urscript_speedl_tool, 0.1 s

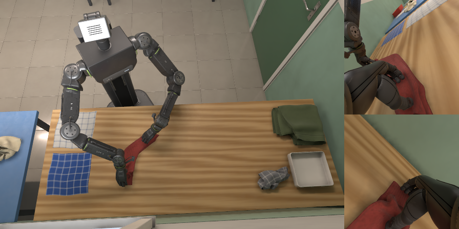R -288 1422 159, 0 100 0, 5 0 -100, 72, tips 13 -5 104, 18 80 105, 3 80 105, -10 81 103, -23 80 90. L -160 1421 423, -4 100 -2, 82 5 57, 44, tips 12 -10 104, 18 -66 105, 3 -67 105, -11 -67 102, -24 -69 92. Base. Camera 2217, 0 92 38, 100 0 0

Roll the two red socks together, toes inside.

speedl(in_tool([0.003, 0.008, 0.000, 0.00, 0.00, 0.00]), a=5) # right
rq_move(10) # right
set_thumb([0.000, -0.011, 0.000]) # right
set_index([0.000, 0.011, 0.000]) # right
set_middle([0.000, 0.011, 0.000]) # right
set_ring([0.000, 0.011, -0.005]) # right
set_little([0.001, 0.011, -0.008]) # right
speedl(in_tool([0.000, 0.000, 0.000, 0.00, 0.00, 0.00]), a=5) # left
rq_move(83) # left
set_thumb([0.000, 0.000, 0.000]) # left
set_index([0.000, -0.014, 0.000]) # left
set_middle([0.000, -0.013, 0.000]) # left
set_ring([0.000, -0.011, 0.000]) # left
set_little([0.000, -0.018, 0.000]) # left
set_base([0.000, 0.000, 0.00])
